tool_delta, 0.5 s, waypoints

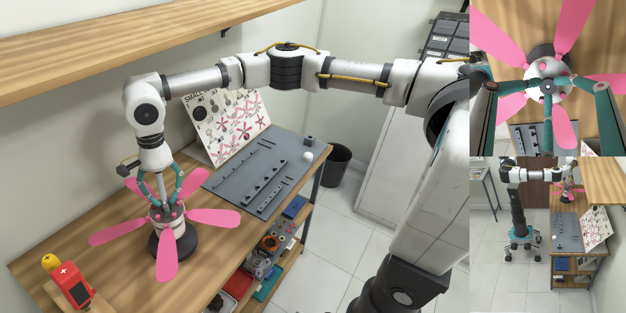R -185 575 532, 1 100 0, -31 0 95, 24, tips 0 -18 199, 17 9 199, -16 10 199. Base. Camera 1544, 0 61 79, 100 0 0

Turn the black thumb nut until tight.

R499501500500500658485t500513496i485493495m514490495
